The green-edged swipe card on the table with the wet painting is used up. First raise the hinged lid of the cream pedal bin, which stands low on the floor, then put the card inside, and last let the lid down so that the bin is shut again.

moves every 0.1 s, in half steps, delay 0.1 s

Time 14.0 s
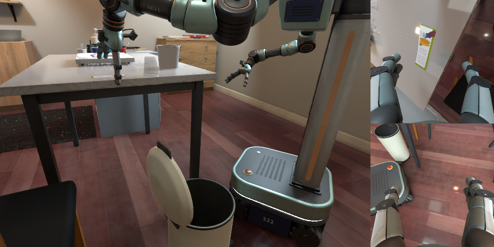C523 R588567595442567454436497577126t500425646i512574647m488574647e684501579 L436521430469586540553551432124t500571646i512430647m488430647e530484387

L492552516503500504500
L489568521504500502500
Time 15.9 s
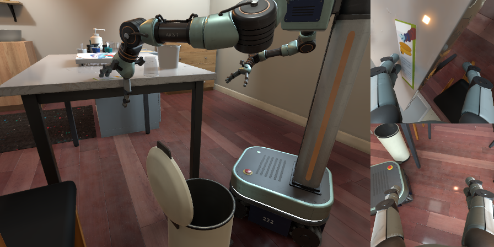C523 R588567595442567454436497577126t500425646i512574647m488574647e684501579 L440540428450578538561563453126t500571645i512428646m488428646e544486376

L525506477506476505500i500506502m500506502
L522506480504482505500i500506502
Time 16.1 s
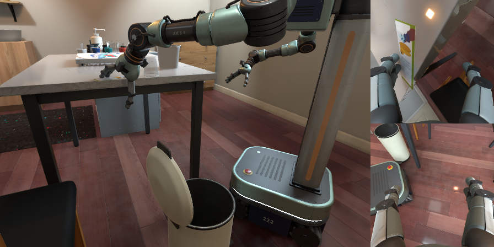C523 R588567595442567454436497577126t500425646i512574647m488574647e684501579 L442540426443575535563566460126t500571645i512428646m488428646e546481371

L514504487503488504500m500506502
Li500506502m500506502
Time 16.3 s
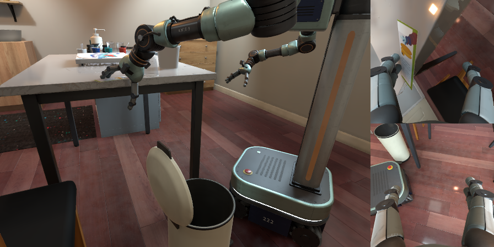C523 R588567595442567454436497577126t500425646i512574647m488574647e684501579 L443540424440573533564568465126t500571645i512429646m488429646e547478369

L504502497
Li500506502
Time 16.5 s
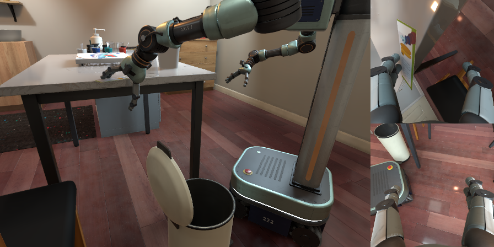C523 R588567595442567454436497577126t500425646i512574647m488574647e684501579 L444540424439573532564569466125t500571645i512429646m488429646e547478369

L504500497499500497500t500496500i500504501m500504501
L502494496501504498500t500488500i500501500m500501500
L498488495501508498500t500488500
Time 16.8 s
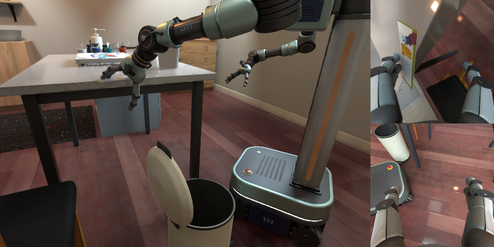C523 R588567595442567454436497577126t500425646i512574647m488574647e683501579 L444540424440573532564568465122t500569645i512429646m488429646e547477368

L496484495502510501500t500491500
L495484497502510501500t500494500
